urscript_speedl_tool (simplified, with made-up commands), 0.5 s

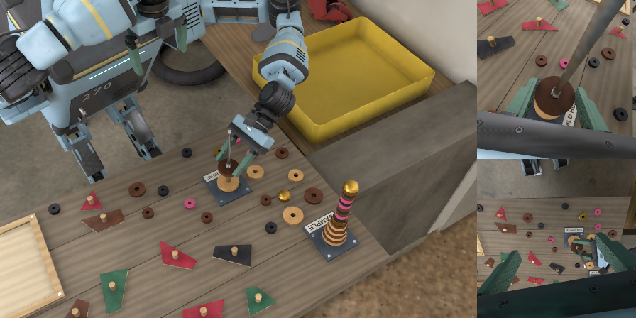R -165 659 819, 0 100 0, 74 0 67, 110. L -13 935 733, -58 63 -52, -67 0 74, 55. Base. Camera 1033, 1 78 63, 100 -1 0

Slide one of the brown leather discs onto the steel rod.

right: speedl(in_tool([0.000, 0.000, 0.000, 0.00, 0.00, 0.00]), a=5)
right: rq_move(0)
left: speedl(in_tool([-0.002, -0.001, -0.001, 0.00, 0.00, 0.00]), a=5)
left: rq_move(148)
set_base([0.000, 0.000, 0.000])
